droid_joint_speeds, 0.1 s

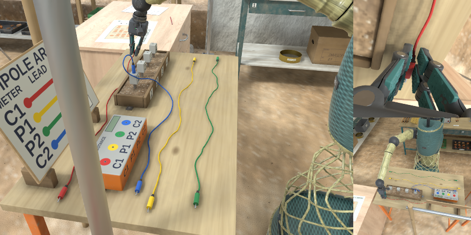R joints 117 4 6 53 -6 -53 79, 1046 -238 45, 20 4 -98, 96 20 21, 12. Torso joints 519. Camera 436 1025 606, 25 -79 -56, -95 -30 0

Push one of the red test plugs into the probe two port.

[0.60, 0.00, -0.09, 0.76, 0.23, 0.74, 0.54, 1.00, 0.000]
